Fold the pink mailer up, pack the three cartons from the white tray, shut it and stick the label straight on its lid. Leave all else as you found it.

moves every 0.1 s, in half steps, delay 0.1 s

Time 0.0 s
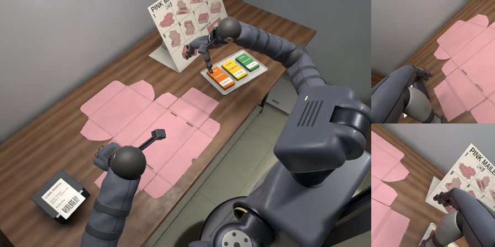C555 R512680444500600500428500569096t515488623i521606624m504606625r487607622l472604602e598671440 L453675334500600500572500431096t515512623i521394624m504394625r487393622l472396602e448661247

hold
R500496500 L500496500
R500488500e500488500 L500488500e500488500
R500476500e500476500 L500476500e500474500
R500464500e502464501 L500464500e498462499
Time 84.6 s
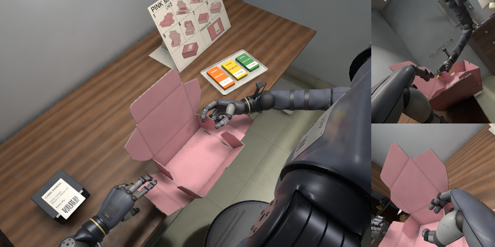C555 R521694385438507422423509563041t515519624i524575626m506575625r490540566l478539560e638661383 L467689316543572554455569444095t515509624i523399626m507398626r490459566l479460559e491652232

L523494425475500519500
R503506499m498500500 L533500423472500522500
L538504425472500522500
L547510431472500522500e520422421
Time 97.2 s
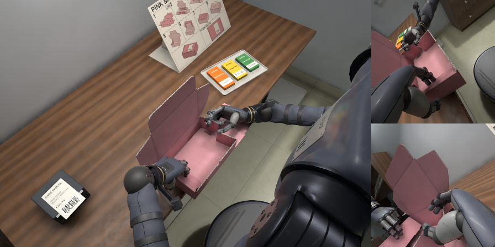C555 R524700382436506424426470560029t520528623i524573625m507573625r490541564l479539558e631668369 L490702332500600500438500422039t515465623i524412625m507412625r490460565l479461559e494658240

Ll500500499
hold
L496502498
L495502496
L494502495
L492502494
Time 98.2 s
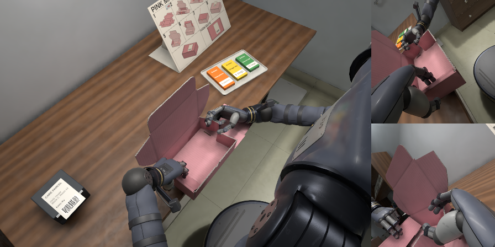C555 R524700382436506424426470560030t520528623i524573625m507573625r490541564l479539558e631668369 L489702331500600501438500422038t515465623i523412625m507412625r490460564l479460557e494657239

hold
L497502496m500504500
hold
hold
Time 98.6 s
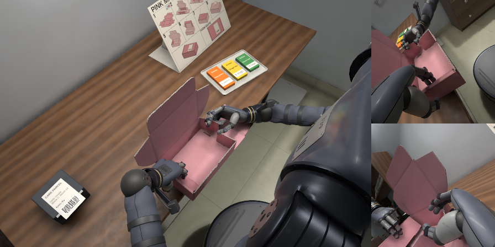C555 R524700382436506423426470560030t519528623i524573625m507573625r490541564l479539558e631668369 L488702331500600501438500422038t515465623i523412625m507411625r490460564l479460557e494657239

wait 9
L497500496
L497498496
hold
hold
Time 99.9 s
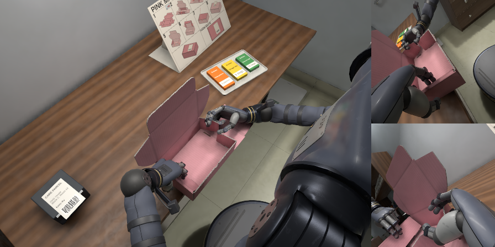C555 R524700382436506423426470560030t519528623i524573625m507573625r490541564l479539558e631668369 L488702330500600501438500422038t515465623i523412625m507412625r490460564l479460557e494657238

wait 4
L498500499
L498498499
L498498499
L496498498
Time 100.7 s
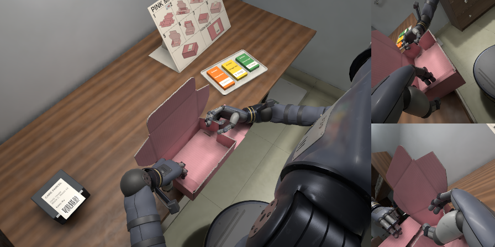C555 R524700382436506423426470560030t519528623i524573625m507573625r490541564l479539558e631668369 L488702330500600500438500422038t515465623i523412625m507412625r490460564l479460557e493657239

hold
hold
hold
hold
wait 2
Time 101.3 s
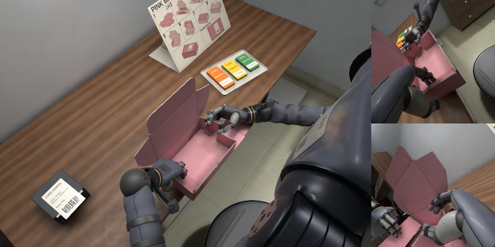C555 R524700382436506423426470560030t519528623i524573625m507573625r490541564l479539558e631668369 L488701330500600500438500422038t515465623i523412625m507412625r490460564l479460557e493657239

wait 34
L499504502
L502508505
L504510506
L504510506500502500500
L503510508
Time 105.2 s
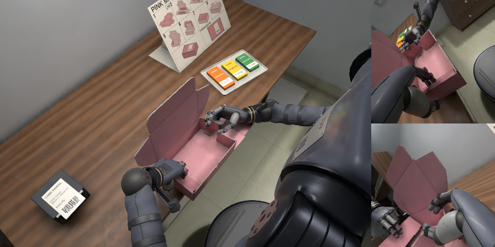C555 R524700382436506423426470560030t519528623i524573625m507573625r490541564l479539558e631668369 L489702331500600501438500422036t515465623i523414625m507414625r490460564l479460557e494657239

L503510508t500499500i500503500
L503508508
L504508506498502499500
L504506506t500499500m500502500
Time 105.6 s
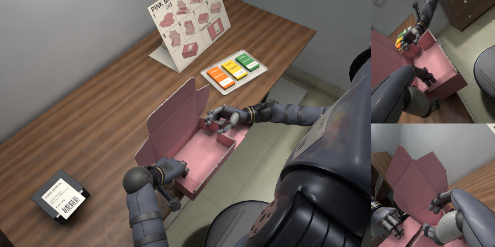C555 R524700382436506423426470560030t519528623i524573625m507573625r490541564l479539558e631668369 L489703333500600501437501422034t515464623i523416625m507415625r490460564l479460557e494658241

L504504506t500499500
L504504506t500499500i500502501
L504504506t500499500
L504504506i500502500m500501500
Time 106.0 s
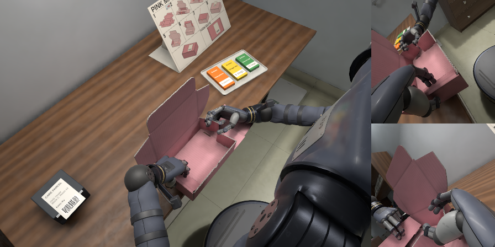C555 R524700382436506423426470560030t519528623i524573625m507573625r490541564l479539558e631668369 L490704334500600500436500423032t516463623i523417626m507416625r490460564l479460557e494659242

Lt500498500
L503502504t500496499i500502500m500502500r500499499
L503500504t501493498i500503500m500503500
Lt501492498
L501498503t501490497i500504500m500503499r500500499l500500499
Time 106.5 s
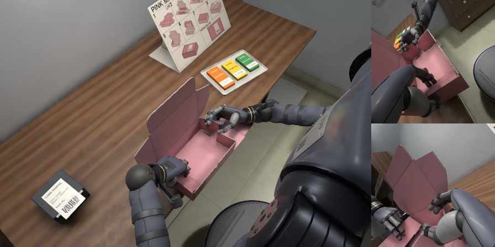C555 R524700382436506423426470560030t519528623i524573625m507573625r490541564l479539558e631668369 L491704334500600500437500423032t515464623i523418625m507418625r490459563l479460557e494659243

Lt501489496m499504499
Lt501488496i500505499
L501498503t501488496i500506500m500504500r500500499
L501496503t501487495i500506499m500504499l501500499
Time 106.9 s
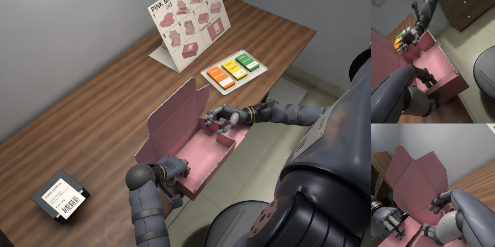C555 R524700382436506424426470560030t519528623i524573625m507573625r490541564l479539558e631668369 L491704334500600500437500423028t516462623i523419625m506420625r490459562l478460556e494659243

Lt501486495i499506500m500505500
Lt501484494i499507499m500505499
Lt502484494r500499499
Lt502482493i500507499m500505499
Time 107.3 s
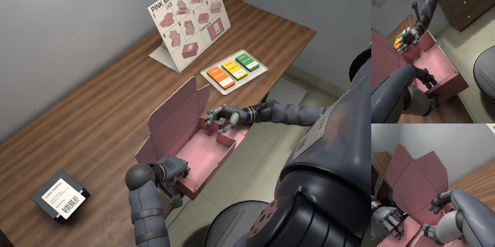C555 R524700382436506424426470560030t519528623i524573625m507572625r490541564l479539558e631668369 L491704334500600500437500423024t516461623i523422625m506422625r490459561l479460555e494659243

Lt502483493i500507499m500506499
Lt501482493i499508499m500506499l500499499
Lt501482493i499509499m500506499
Lt501483493i499509499m500507499r500500499
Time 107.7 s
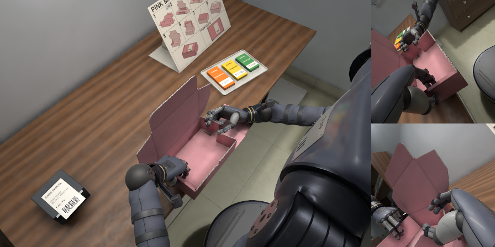C555 R524700382436506424426470560030t519528623i524573625m507573625r490541564l479539558e631668369 L491704334500600500436500423016t516456621i523425625m506425624r490459561l479460555e494659243

Lt501482492i498506501m498506501
Li499509501m496509502
Li499509501m495510502
Li500509501m496510502
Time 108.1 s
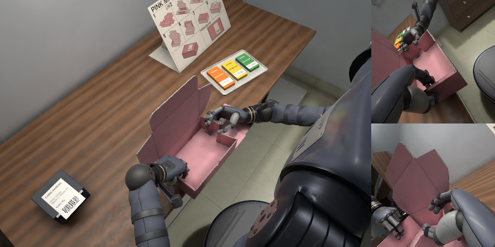C555 R524700382436507424426470560030t519528623i524573625m507573625r490541564l479539558e631668369 L491704334500600500436500423015t516455622i522426626m505426626r490459560l479459554e494659243

Li500509500m497510501
Li500509500m499510501
Li500510500m502512499
hold
